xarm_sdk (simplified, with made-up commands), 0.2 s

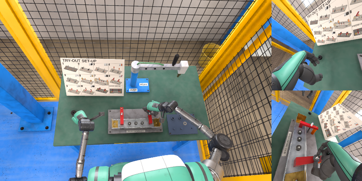R 473 -93 84, -6 4 -100, 50 87 1, 12, tips 17 28 107, 18 65 108, 7 44 65, -10 42 58, -22 41 53. L 408 330 169, 0 0 -100, -82 -58 -1, 33, tips 15 -23 125, 23 -71 125, 6 -71 126, -10 -40 66, -21 -39 59. Base. Camera 35 126 1336, 44 -10 -89, -5 -100 8
right.set_servo_cartesian([473.0, -92.6, 83.5, 179.4, -4.0, 150.2])
right.set_gripper_position(103)
right.move_thumb(17.3, 28.0, 106.6)
right.move_index(17.9, 65.0, 107.7)
right.move_middle(6.6, 44.3, 65.3)
right.move_ring(-9.8, 41.8, 58.1)
right.move_little(-21.8, 40.7, 52.7)
left.set_servo_cartesian([408.3, 330.5, 169.1, -179.7, 0.0, -54.9])
left.set_gripper_position(291)
left.move_thumb(14.8, -22.8, 124.6)
left.move_index(23.2, -71.0, 125.2)
left.move_middle(6.1, -70.5, 125.7)
left.move_ring(-10.2, -40.2, 66.1)
left.move_little(-21.1, -39.0, 59.5)
base.move(0.0, 0.0, 0.0)

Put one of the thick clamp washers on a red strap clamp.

right.set_servo_cartesian([473.1, -92.7, 82.4, 179.4, -4.0, 150.2])
right.set_gripper_position(139)
right.move_thumb(17.2, 25.6, 106.7)
right.move_index(17.9, 67.3, 107.8)
right.move_middle(6.6, 43.8, 65.6)
right.move_ring(-9.8, 42.0, 57.9)
right.move_little(-21.5, 40.7, 52.7)
left.set_servo_cartesian([408.7, 330.5, 169.0, -179.7, 0.0, -54.9])
left.move_thumb(15.0, -22.8, 124.6)
left.move_ring(-10.3, -40.3, 65.4)
left.move_little(-20.7, -39.1, 59.5)
base.move(0.0, -0.1, 0.0)
